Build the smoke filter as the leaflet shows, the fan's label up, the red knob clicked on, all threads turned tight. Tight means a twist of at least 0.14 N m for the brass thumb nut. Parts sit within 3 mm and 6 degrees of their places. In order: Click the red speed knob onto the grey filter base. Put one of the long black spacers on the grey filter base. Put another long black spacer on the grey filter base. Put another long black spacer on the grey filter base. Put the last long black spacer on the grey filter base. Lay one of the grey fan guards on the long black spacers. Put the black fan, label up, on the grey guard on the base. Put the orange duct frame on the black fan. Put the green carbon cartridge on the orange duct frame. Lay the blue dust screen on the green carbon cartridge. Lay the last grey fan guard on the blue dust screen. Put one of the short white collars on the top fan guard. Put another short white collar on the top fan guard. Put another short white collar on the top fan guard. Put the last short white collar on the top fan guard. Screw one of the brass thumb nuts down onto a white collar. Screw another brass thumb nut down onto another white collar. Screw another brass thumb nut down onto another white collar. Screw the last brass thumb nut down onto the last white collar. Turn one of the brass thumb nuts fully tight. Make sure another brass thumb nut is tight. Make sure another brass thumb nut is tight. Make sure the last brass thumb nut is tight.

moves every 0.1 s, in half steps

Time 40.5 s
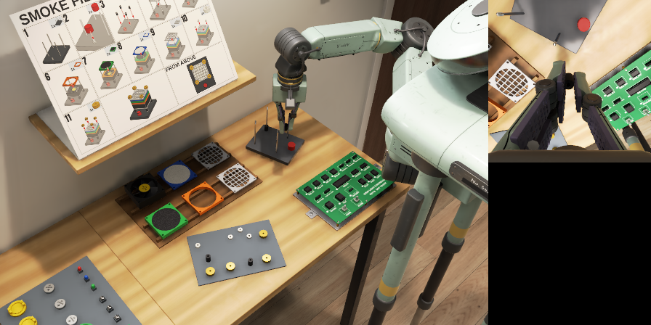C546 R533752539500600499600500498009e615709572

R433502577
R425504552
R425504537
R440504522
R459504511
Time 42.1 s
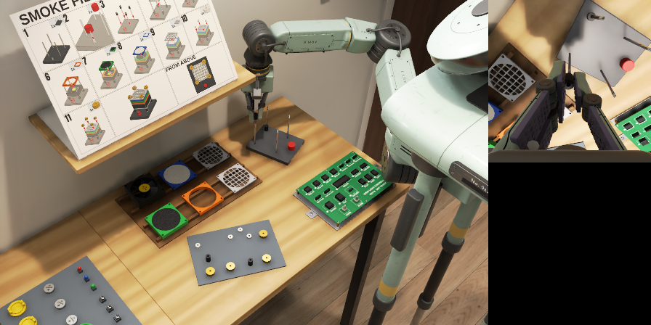C546 R514758554499600501600501498009e601712574

R500514500
R498514501
R500520500
R500530500
R500542500
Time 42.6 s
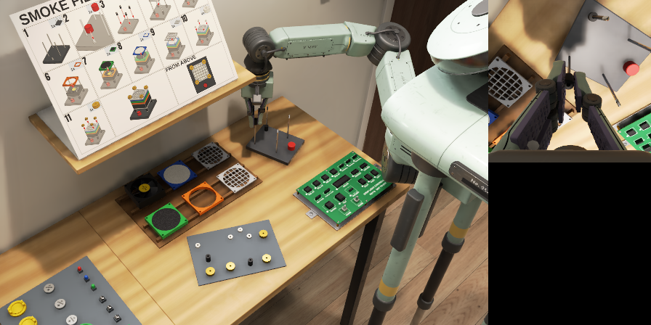C546 R513763554499600501600501498009e601715574

R500556500
R500562500
R500564500
R500558500
R500544500
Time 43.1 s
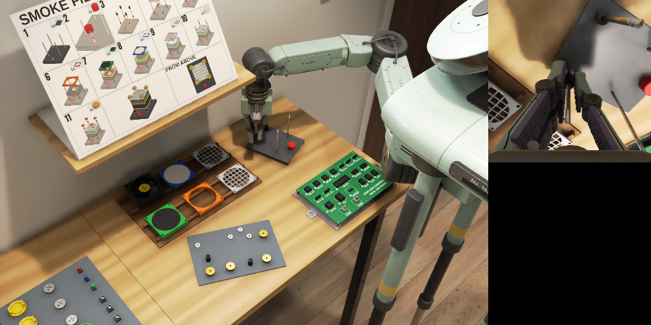C546 R514779554500600501600500498009e601722576

R500528500
R500514500
hold
hold
R500502500500500500514
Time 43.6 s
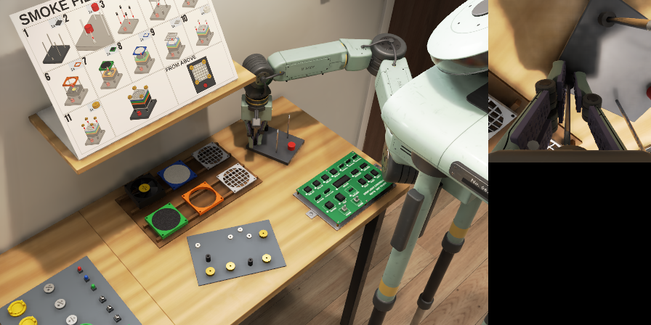C546 R514782554499600501600501498009e601724576

hold
hold
hold
hold
hold
R500488500
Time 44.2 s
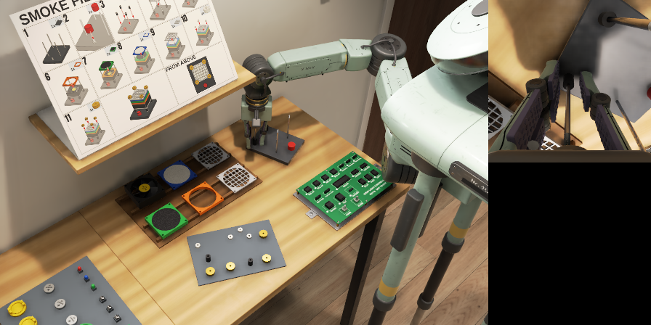C546 R514783554499600501600501498023e601724576

R500470500
R500442500
R501416502499500498500
R502402499
R507406497
